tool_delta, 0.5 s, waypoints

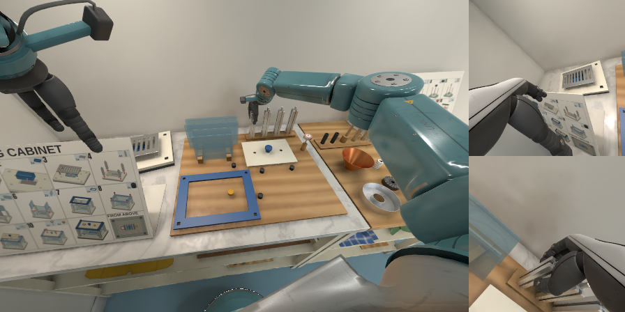R 85 386 609, 0 100 0, -11 0 99, 26, tips 15 26 124, 24 67 125, 6 66 125. L -270 165 216, 0 100 0, 84 0 -55, 96, tips 15 12 123, 21 -106 124, 4 -106 125. Base. Head -22 46. Camera 508, 0 72 70, 100 0 0

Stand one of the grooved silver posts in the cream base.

R500500500500500500480t500507498i499494499m500495498 L500500500t500500500i500500500 B500500500
